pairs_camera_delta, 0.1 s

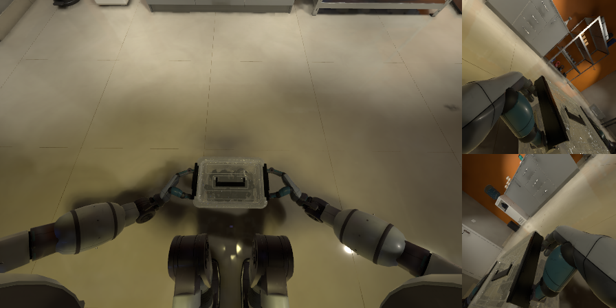R 160 142 747, -98 6 21, 4 -90 43, 91, tips 16 1 152, 27 115 154, 6 109 155. L -164 146 747, 98 7 21, 3 90 -43, 93, tips 12 -1 152, 28 -118 154, 6 -110 154. Base. Head 0 69. Camera 918, 0 -36 -93

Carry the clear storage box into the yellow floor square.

R: position x=-6 y=-3 z=-8 rotation rx=+0.5 ry=-0.2 rz=-0.1 grip=-15 thumb thumb_x=+5 thumb_y=+5 thumb_z=+1 index index_x=+3 index_y=-6 index_z=+1 middle middle_x=+0 middle_y=+1 middle_z=+0 | L: position x=+7 y=-4 z=-9 rotation rx=+0.1 ry=+0.5 rz=+0.0 grip=-14 thumb thumb_x=+9 thumb_y=-6 thumb_z=+2 index index_x=+2 index_y=+5 index_z=+1 middle middle_x=+0 middle_y=-1 middle_z=+0 | base forward=+0 left=+0 turn_left=+0.0 | head pan=+0.1 tilt=-0.1
